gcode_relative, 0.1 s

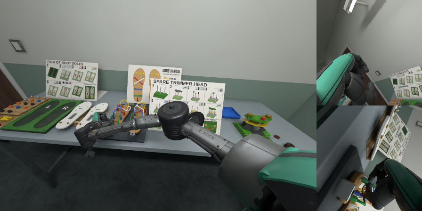R 653 -25 57, 50 -79 -36, 82 56 -9, 0, tips 17 38 106, 19 52 108, 6 46 63, -10 43 56, -22 42 51. L 476 232 599, 76 0 -65, -65 0 -76, 15, tips 17 -26 106, 17 -68 108, 7 -43 74, -10 -40 66, -21 -39 59. Base. Head -27 28. Camera 133 -41 471, 73 -40 -55, -44 -89 5

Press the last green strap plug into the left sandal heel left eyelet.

T1 G91 G1 X0.1 Y0.4 Z-1.7
T2 G91 G1 X0.0 Y0.0 Z0.0 A0.0 B0.0 C0.0 S14.7
